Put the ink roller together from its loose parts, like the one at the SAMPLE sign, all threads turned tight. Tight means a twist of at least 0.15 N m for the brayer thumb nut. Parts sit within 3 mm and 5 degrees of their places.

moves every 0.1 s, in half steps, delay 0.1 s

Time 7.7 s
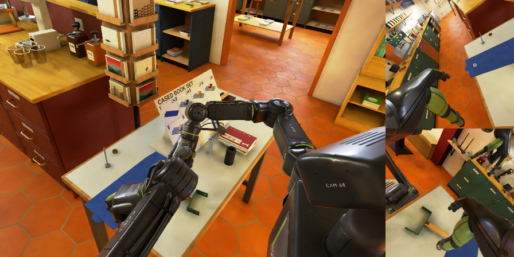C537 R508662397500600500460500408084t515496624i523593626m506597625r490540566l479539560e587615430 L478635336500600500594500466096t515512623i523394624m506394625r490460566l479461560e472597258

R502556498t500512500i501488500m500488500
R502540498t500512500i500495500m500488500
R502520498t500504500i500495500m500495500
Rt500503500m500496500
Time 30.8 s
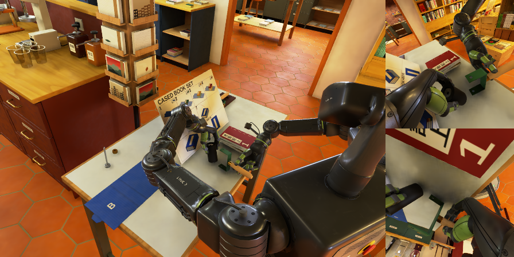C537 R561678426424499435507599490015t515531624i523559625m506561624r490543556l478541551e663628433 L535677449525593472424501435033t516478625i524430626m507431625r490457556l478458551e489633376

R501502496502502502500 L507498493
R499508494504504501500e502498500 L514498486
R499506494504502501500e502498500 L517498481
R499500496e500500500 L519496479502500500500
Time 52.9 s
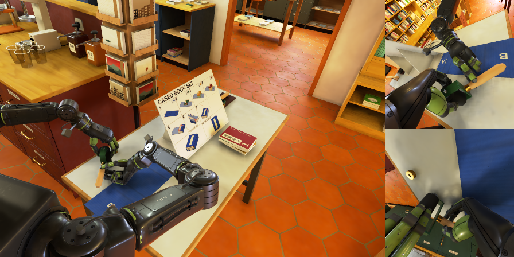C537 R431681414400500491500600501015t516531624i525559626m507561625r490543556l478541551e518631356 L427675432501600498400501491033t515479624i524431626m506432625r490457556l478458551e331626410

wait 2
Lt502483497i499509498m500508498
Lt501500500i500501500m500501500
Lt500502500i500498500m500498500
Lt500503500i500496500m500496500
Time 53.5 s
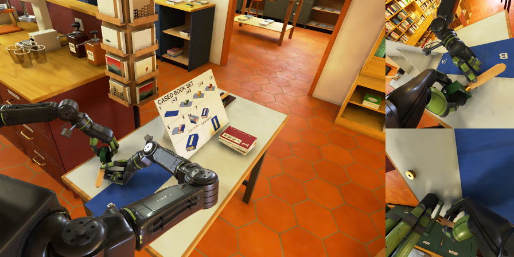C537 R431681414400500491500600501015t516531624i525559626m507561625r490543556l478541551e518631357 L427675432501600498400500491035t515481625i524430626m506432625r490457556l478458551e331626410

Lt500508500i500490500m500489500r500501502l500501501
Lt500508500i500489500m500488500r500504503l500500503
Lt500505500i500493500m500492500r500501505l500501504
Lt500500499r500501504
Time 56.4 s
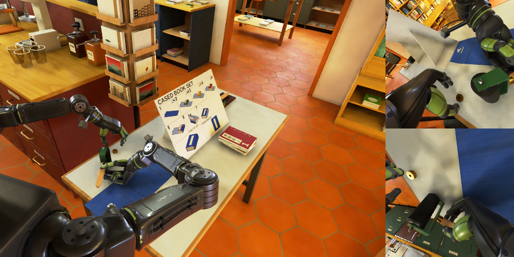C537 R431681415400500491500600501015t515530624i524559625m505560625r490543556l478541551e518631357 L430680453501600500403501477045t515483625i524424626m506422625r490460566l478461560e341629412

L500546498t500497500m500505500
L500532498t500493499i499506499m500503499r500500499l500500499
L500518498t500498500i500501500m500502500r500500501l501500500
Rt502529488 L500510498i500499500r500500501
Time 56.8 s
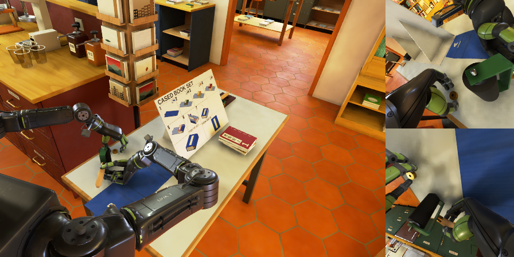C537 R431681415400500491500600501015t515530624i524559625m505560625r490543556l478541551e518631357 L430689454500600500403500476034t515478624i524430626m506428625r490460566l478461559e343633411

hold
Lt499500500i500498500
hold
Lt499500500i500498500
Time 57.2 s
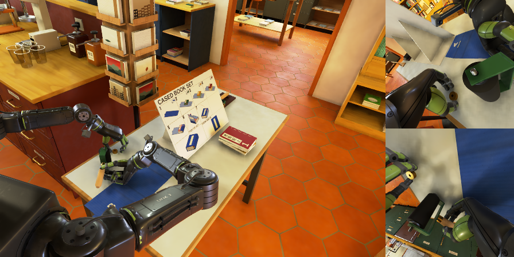C537 R431681414400500491500600501015t515530624i524559625m505560625r490543556l478541551e518631357 L430690454500600500403500476034t515478624i524430625m506429625r490460567l479461560e343633411

Lt499494500i500505500m500506500
L497504496t500495499i500502500m500502499r500500499
L497500494t501482496i499508499m500508498r500500497l500500498
L497498496t503471490i498513496m499512495l500500497
L497498496t503473490i498514496m499513495r500500497
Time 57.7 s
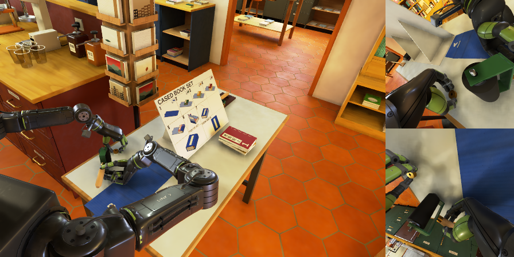C537 R431681414400500491500600501015t515530624i524559625m505560625r490543556l478541551e518631357 L430690453500600500403500476017t516467622i523435625m506435624r490460565l479461558e343633411

Lt502479492i499514495m500511496r500500497l501500497
Li499515495r500500497
Lt502479492m500511496r500500497l501499498
L500496498t502478491i497515496m499512496r500500497l500500498
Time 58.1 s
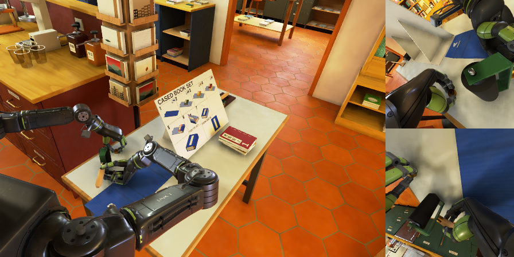C537 R431681414400500491500600501015t515530624i524559625m505560625r490543556l478541551e518631357 L430690453500600500403500476012t516464622i524437624m506438624r490460561l479461555e343633411

L500492500t502476490m499512495l500500498
L500486500500498500500t502477490r500499497l500500498
L502480500502486500500t502478491i498514495m500511495l500499498
L502476500502474500500t501480492i498513495m500510496
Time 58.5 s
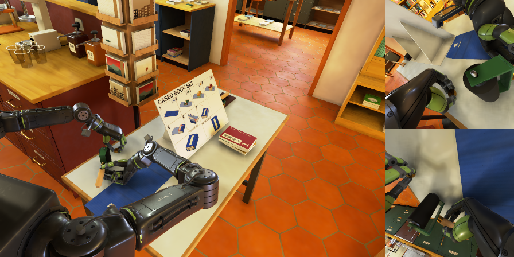C537 R431681414400500491500600501015t515530624i524559625m505560625r490543556l478541551e518631357 L430688453500600500403500475012t516464622i523437625m505438624r491460558l479460552e343632411

L500474498500460500500t501482493i498513496m500509496r499499499l500499499
L497474496500450500500i498512496l500499499
L499476494500446500500t501483494i499511497m501508497r499499499e499476504
L501478494500444500500t501484494r500498499l500499500
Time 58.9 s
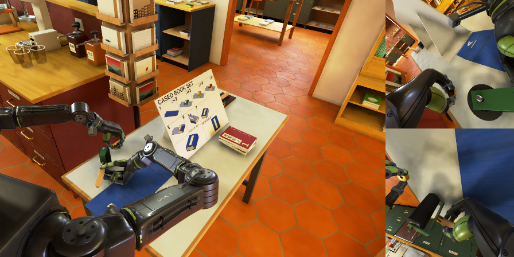C537 R431681414400500491500600501015t515530624i524559625m505560625r490543556l478541551e518631357 L430683453499600500416500446012t516465623i523437625m505438624r490459557l478459551e340628412

Rt501530488m500486492 L501476496500444498500
L499476496502444498500t501485495i498510497m499507497
L499476496500444500500t501486495i498509497m499507497
L499476494500444500500
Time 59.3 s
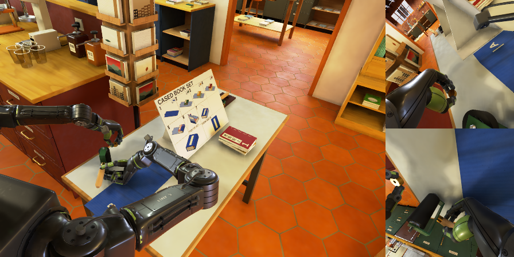C537 R431681414400500491500600501015t515530624i524559625m505560625r490543556l478541551e518631357 L430679452500600501445501417012t515465623i524437625m506438624r490457556l478458551e342625413

L501476494500446500500t502487495i498508497m500506497e537488506
L499478494500446500500t502486495e539484506
L499478496500444500500t502485495i498509497m500507497
L499478494500444500500t502482493i498511496m500508497
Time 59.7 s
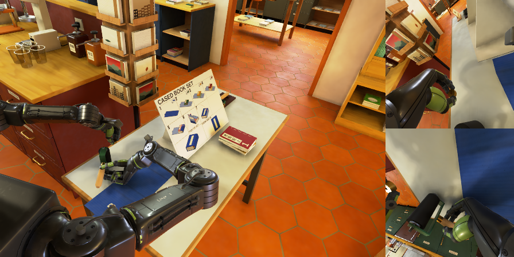C537 R431681414400500491500600501015t515530624i524559625m505560625r490543556l478541551e518631357 L430675452500600501478500402013t516466623i524437625m506439624r490457556l478458551e349623414

L499476492500446500500t502480493i498512496
L499478492500446500500m500509496
L498480490500446500500
L498480486500444500500e550492496
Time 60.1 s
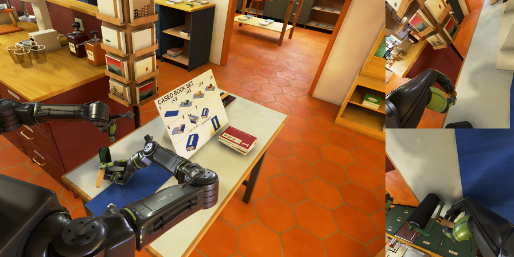C537 R431681414400500491500600501015t515530624i524559625m505560625r490543556l478541551e518631357 L430670451500600500519500402012t516465623i523437625m506438624r490457556l478458551e359622414

L497482484500444500500t501482493e550474496
L498482486500446500500t501483494i498511497m500508497e552462496
L496482487500446500500e550462494
Re498504500 L496478487500446500500t501484494e547462490
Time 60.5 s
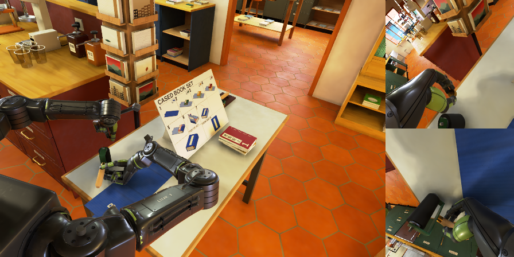C537 R431681414400500491500600501015t515530624i524559625m505560625r490543556l478541551e518631357 L430666448500600500561500421012t516465623i523437625m506438624r490457556l478458551e369618413

L496480487500446500500t501485495i499510497m500507497e547462488
L496482487500446500500t501486495e544470487
L498480486500446500500i499509497e546472484
L498482486500446500500t501487496m500506498e543464481
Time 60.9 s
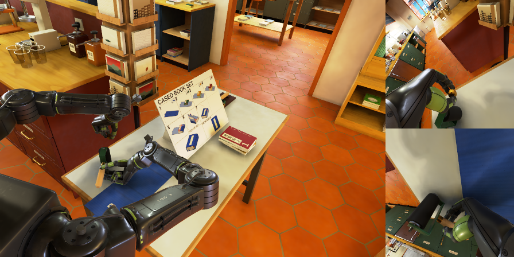C537 R431681414400500491500600501015t515530624i524559625m505560625r490543556l478541551e518631357 L429663446500600501585500448013t516466623i524437625m506438624r490457556l478458551e378610411

L495482483500450500500e538462482
L494484477500456500500i498508497e526468484
L492494461500472500500t501487496m500505498e505476493
L490502449500486500500e488480500
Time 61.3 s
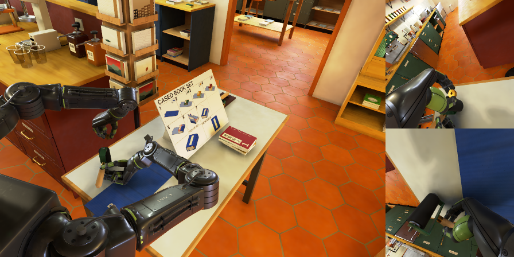C537 R431681414400500491500600501015t515530624i524559625m505560625r490543556l478541551e518631357 L429659441500600501599500485013t516466624i524438625m506439625r490457556l478458551e386602407

L488506453e488478500
L492504463e493478497
L494502479e498488498
Lt501486495m500506498e500494498
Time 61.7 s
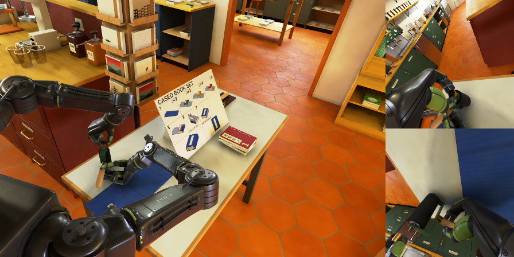C537 R431681414400500491500600501015t515530624i524559625m505560625r490543556l478541551e518631357 L427661432500600501599501489013t516466624i523437625m506439625r490457556l478458551e384597407

hold
hold
hold
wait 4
L498502498496500503500
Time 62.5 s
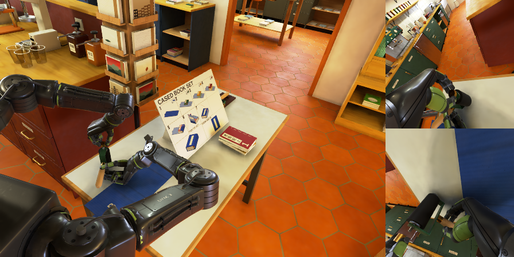C537 R431681414400500491500600501015t515530624i524559625m505560625r490543556l478541551e518631357 L427661432500600500599501489013t516466623i524437625m506439625r490457556l478458551e384596407

L499504496495500505500e510520500
L499504496495500507500
L497504496495500505500
L497504496
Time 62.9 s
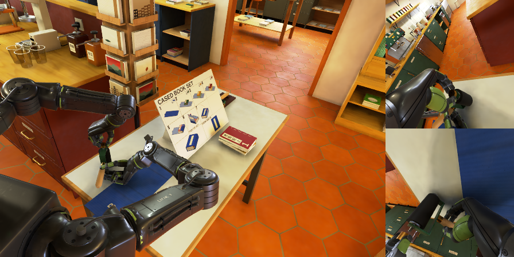C537 R431681414400500491500600501015t515530624i524559625m505560625r490543556l478541551e518631357 L427662431496600497599503489013t516466623i524437625m506439625r490457556l478458551e385599407

L498504498
L498506498
L498508498
L498506498500500502500
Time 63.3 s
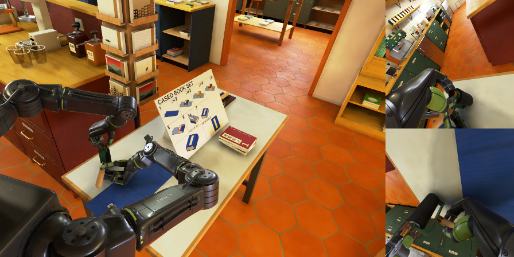C537 R431681414400500491500600501015t515530624i524559625m505560625r490543556l478541551e518631357 L427663431495600496599504489013t516466623i524437625m506438625r490457556l478458551e386600407

L498504498
hold
Lt502486495m500507496
Lt502485495
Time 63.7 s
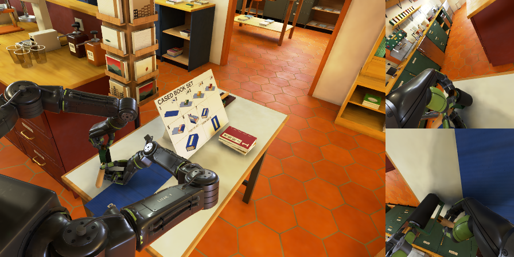C537 R431681414400500491500600501015t515530624i524559625m505560625r490543556l478541551e518631357 L427664431494600496599505489013t516465623i524437625m506438625r490457556l478458551e386601407

Li498509498
Lt502483494i498510497m499508497
L498502498i498511497
L496502499500504500500
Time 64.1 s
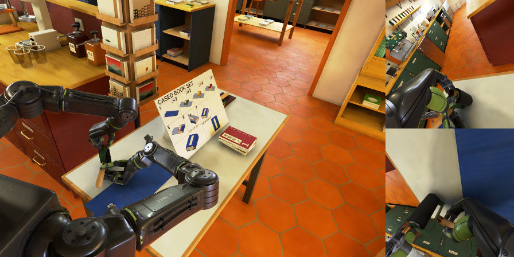C537 R431681414400500491500600501015t515530624i524559625m505560625r490543556l478541551e518631357 L427664431494600496599505489013t516465623i523437625m506438624r490457556l478458551e386601407

L495504497500524498500e483508509
L495504497501548496500t501484495i499510497
L495504497501576496500
L496504499499598496500t500486495m500506497
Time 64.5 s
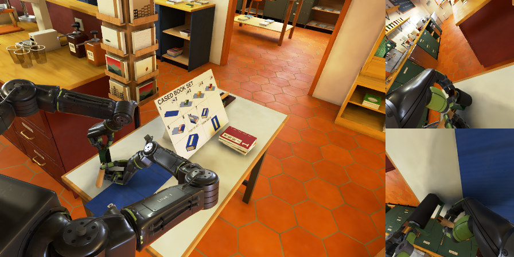C537 R431681414400500491500600501015t515530624i524559625m505560625r490543556l478541551e518631357 L427664431495600498593504465012t517465623i524437625m506439624r490457556l478458551e383601408

L494504499499608496500i498509497
L494504501499610496500t500487496
L494502501499612496500i499507498m501505498e406480509
L494502501497612496500t500484495i499508498
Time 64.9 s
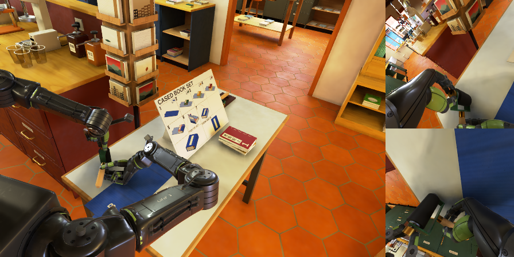C537 R431681414400500491500600501015t515530624i524559625m505560625r490543556l478541551e518631357 L426665431498600501541502409013t517466624i523438625m506440624r490457556l478458551e368595411

L494504501498610498500e392496499
L496504503498610498500
L496504503498606498500t500485495i499507498
L496504501500600498500t499486496m500504499e419512489
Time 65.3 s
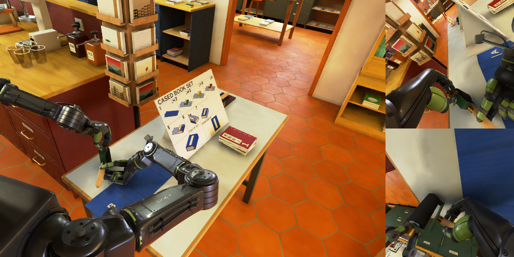C537 R431681414400500491500600501015t515530624i524559625m505560625r490543556l478541551e518631357 L426664431500600500462499408013t517467624i524438625m507439624r490457556l478458551e346593411

L496506501500588500500
L496506501500576500500t499487496i498506498
L498506500500570500500t499488496
L498506502500566500500t499489496m500503499
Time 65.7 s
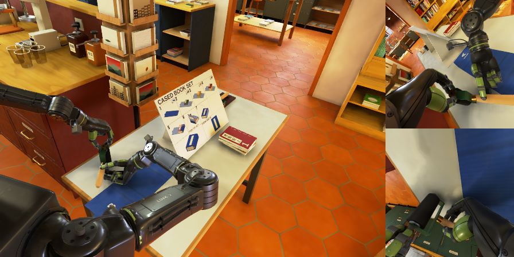C537 R431681414400500491500600500015t515530624i524559625m505560625r490543556l478541551e518631357 L426664431500600500415500448013t516466624i524437625m507439624r490457556l478458551e333595409

L498506502500566500500i499506498
L498506502500566500500t499487496m500504499
L498504502498566500500t499485495i499508498m500505498
Rt500530488i497484493m501487493 L498504500498576500500t500483494m500506498
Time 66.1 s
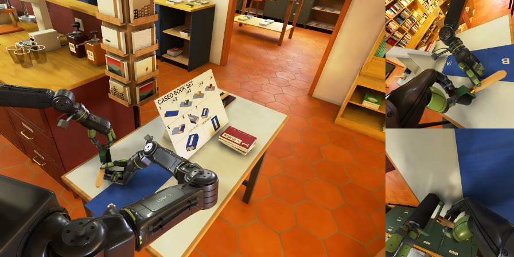C537 R431681414400500491500600500015t515530624i524559625m505560625r490543556l478541551e518631357 L426664432500600500400500493013t517466623i523437625m507439624r490457556l478458551e332602410

L500506500500584498500i498509497
L502506500500592498500t499484494
Rm498489494 L502506498500602500500t499485495
L502506498500610502500e611516512
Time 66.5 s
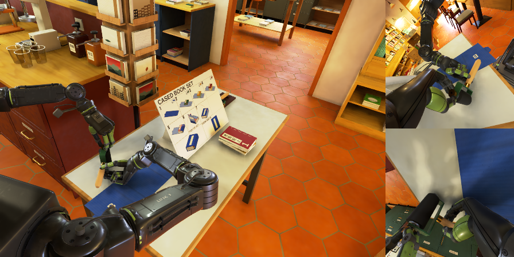C537 R431681414400500491500600500015t515530624i524559625m508560625r490543556l478541551e518631357 L426664432501600500416501554013t517466623i523437625m507439624r490457556l478458551e340613413

L501506496498612502500
L501506496500612502500t499484494
L501506494500612500500e623500486
L499504494500608502500
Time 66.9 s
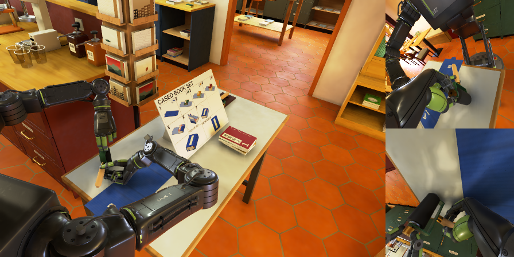C537 R431681415400500491500600501015t515530624i524559625m507560625r490543556l478541551e518631357 L427665432501600500472500596013t517466623i523437625m507439624r490457556l478458551e364615414

Re500502500 L499504494500598502500e593478475
L499504494500590502500e575458474
L497502496500576502500t499483494m500507497e557460477
L498502498500560502500i499510497e537470480
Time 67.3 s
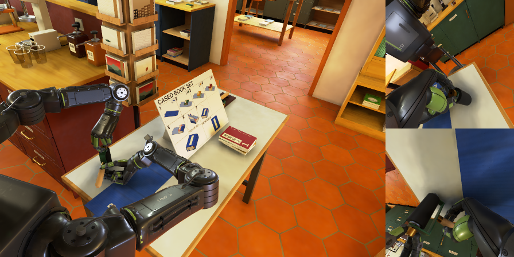C537 R431681414400500491500600501015t515530624i524559625m507560625r490543556l478541551e518631357 L427665432501600500549500587013t516466623i523437625m507439624r490457556l478458551e383610409

L498502498500534500500
L498502498500514500500
hold
hold
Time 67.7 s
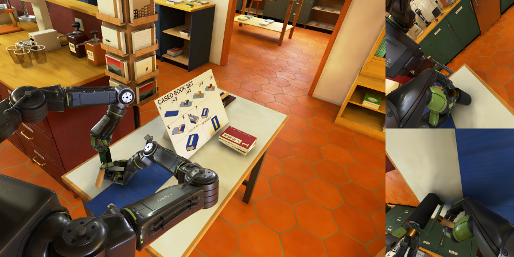C537 R431681414400500491500600501015t515530624i524559625m506560625r490543556l478541551e518631357 L427665432500600499567500575013t515466623i524437625m507438624r490457556l478458551e388605407

Lt500488496i498507498m500506498
Lt500496499i499502500m500502500
Rt501530488m499488493 L498500498t500501500i500499500m500499500
Lt500503500i500497500m500497500
Lt500504500i500495500m500495500
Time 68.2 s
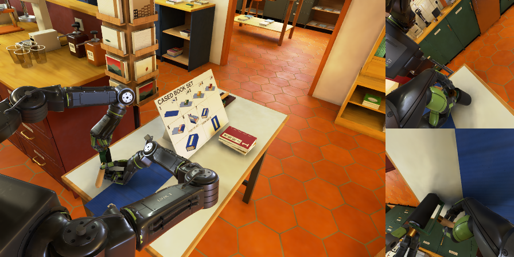C537 R431681414400500491500600501015t515530624i524559625m506560625r490543556l478541551e518631357 L427664432500600499567500575015t515467623i524436626m507438625r490457556l478458551e388605407

hold
Lt500503500i500498500m500497500r500501501l500501501
Lt500503501r500501502l500500503
Lt500504501m500498501r500502506l501502505
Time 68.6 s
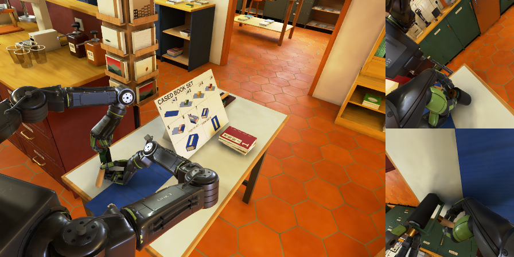C537 R431681414400500491500600501015t515530624i524559625m506560624r490543556l478541551e518631357 L427665432500600499567500574023t515471623i524432626m507433625r490457556l478458551e388605407

Lr500501504l500501503
L495498497l501502505
L495496495495500505500r500502503e528486485
L496486501491500508500t500501500i500499500r500502503e555474467
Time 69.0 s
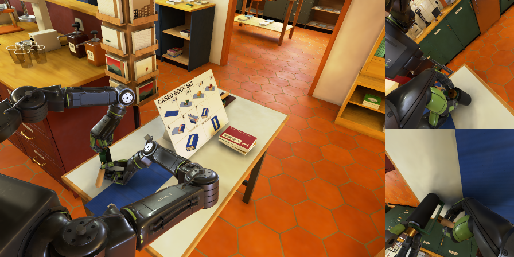C537 R431681414400500491500600501015t515530624i524559625m506560624r490543556l478541551e518631357 L427665431500600499567500575028t515474624i524432625m507431626r490459561l478460556e387605407

L501476504r500501503e547474468
L500478502l500500501e521484482
L496482499e511488490
L496482499r500499501e507490491
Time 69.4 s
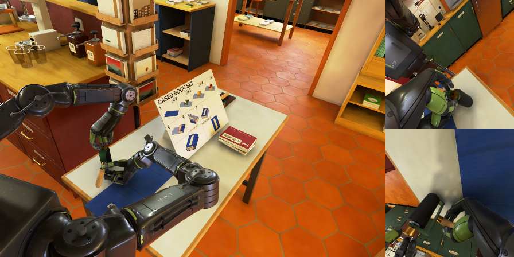C537 R431681414400500491500600501015t515530624i524559625m506560624r490543556l478541551e518631357 L427662432497600495566506575029t515475624i524431625m507431626r490461565l479461559e396600402

L497486496r500499501
hold
L496496499502482500500e500502502
L496498499502458500500
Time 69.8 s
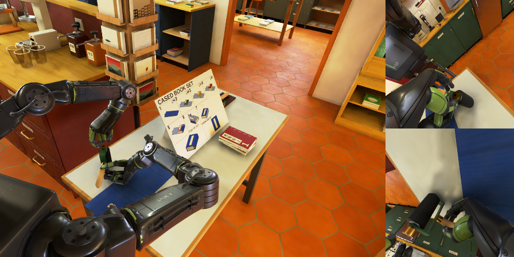C537 R431681414400500491500600501015t515530624i524559625m506560624r490543556l478541551e518631357 L427659432497600495566506574029t515475624i524431625m507431626r490460566l479461560e396598401

L494498501500430500500e458518525
L492502499498406500500e420520543
L492500499500392500500e387510551
L494498499500388500500e363506543
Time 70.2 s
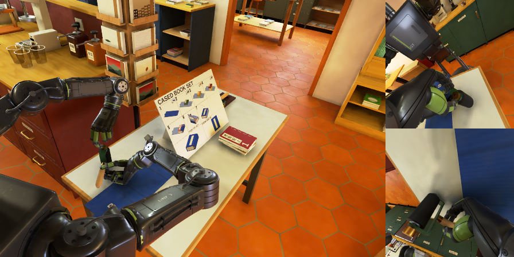C537 R432681414400500491500600501015t515530624i524559625m506560624r490543556l478541551e518631357 L427659432498600495524505597029t515475624i524431625m507431626r490460566l479461560e387599406

L493496497500390498500e356514536
L495498497500390498500e349524521
L496496499502390498500e355524505
L498496498502390498500
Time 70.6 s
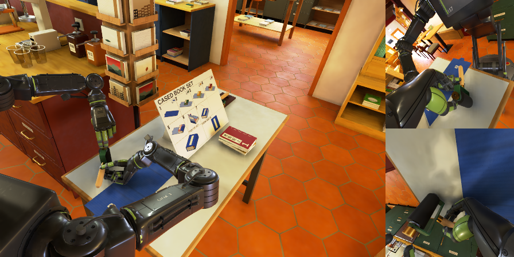C537 R431681414400501491500600501015t515530624i524559625m506560624r490543556l478541551e518630357 L426659432502600495445505584029t515475624i524431625m507431626r490460566l479461560e357602413

L499496496502392498500
L499496494502398498500e426444471
L499496494502408500500
L501498496502418500500e496402466
